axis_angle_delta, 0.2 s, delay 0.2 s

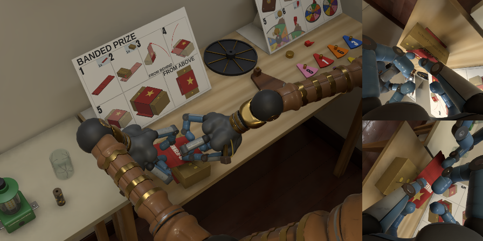R 669 26 97, 54 50 -68, 84 -32 43, 16, tips 0 -1 179, 34 0 132, 0 35 132, -34 0 132. L 702 92 123, -14 -61 -78, 28 73 -62, 15, tips 0 0 179, 34 0 132, 0 -35 132, -34 0 132. Camera 136 650 1157, 44 -50 -74, -76 -65 -2

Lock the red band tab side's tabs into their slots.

right position: -0.2 -8.5 -0.8; rotation: -0.55 -0.69 0.47 22.9; gripper: 1.6; thumb: 0.0 0.0 0.0; index: -0.1 0.0 0.0; middle: 0.0 -0.1 0.0; ring: 0.0 0.0 0.0
left position: 2.0 -1.6 -3.3; rotation: 0.95 0.26 0.16 7.4; gripper: 1.6; thumb: 0.0 0.1 0.1; index: 0.0 0.0 0.0; middle: 0.0 0.0 0.1; ring: 0.0 0.0 0.0
